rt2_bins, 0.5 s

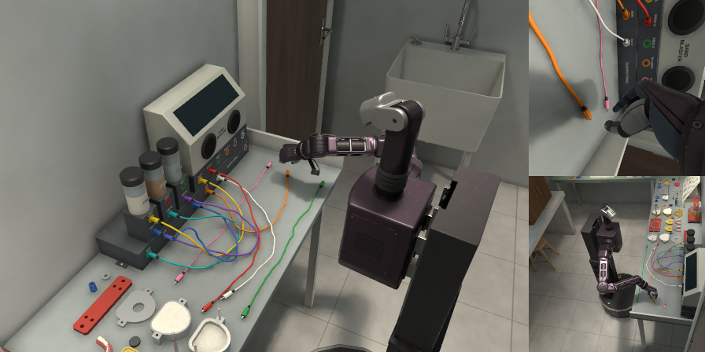R 494 -365 71, 30 -57 -77, 88 48 0, 10, tips 13 24 104, 13 55 105, 5 37 62, -8 33 56, -18 33 50. Base. Camera -109 764 1012, 42 -67 -62, -85 -53 0

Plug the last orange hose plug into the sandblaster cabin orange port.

0 131 123 114 128 128 128 225 128 128 128 128 128 128 128 128 128 128 128 128 128 128 128 128 128 128
